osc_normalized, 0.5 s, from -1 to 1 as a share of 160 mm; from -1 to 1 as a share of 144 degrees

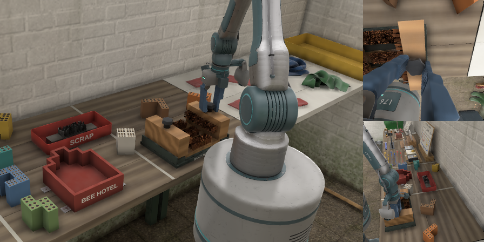R 391 -199 121, -1 0 -100, -29 -96 0, 34. Base. Camera -559 900 843, 62 -62 -48, -66 -75 11

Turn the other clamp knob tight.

[0.002, -0.004, -0.001, 0.001, 0.002, 0.000, -0.04, 0.000, 0.000, 0.000]
